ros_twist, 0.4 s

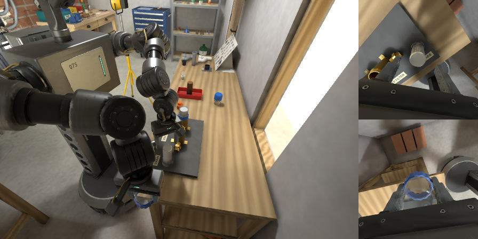R 590 -329 216, 0 0 -100, -98 -22 0, 58. L 547 -83 167, 0 0 -100, -68 -74 0, 76. Base. Camera 742 -485 692, -26 70 -66, 93 37 4

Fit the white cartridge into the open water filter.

right_twist: {linear: {x: 0.000, y: 0.000, z: 0.000}, angular: {x: 0.00, y: 0.00, z: 0.00}}
right_gripper: {position: 0.047}
left_twist: {linear: {x: 0.000, y: -0.003, z: -0.011}, angular: {x: 0.00, y: 0.01, z: -0.01}}
left_gripper: {position: 0.076}
cmd_vel: {linear: {x: 0.000, y: 0.000}, angular: {z: 0.000}}
